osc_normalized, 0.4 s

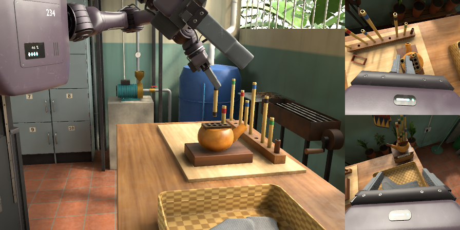R 670 -243 401, 74 20 -65, 26 -96 1, 110. L 517 384 254, 56 12 -82, 20 -98 0, 13. Base. Camera 740 -691 431, -32 91 -26, 94 34 1

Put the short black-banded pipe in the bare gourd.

[0.001, -0.008, -0.002, 0.000, 0.000, 0.000, -1.00, 0.095, -0.272, -0.002, 0.002, -0.003, -0.005, 1.00, 0.000, 0.000, 0.000]
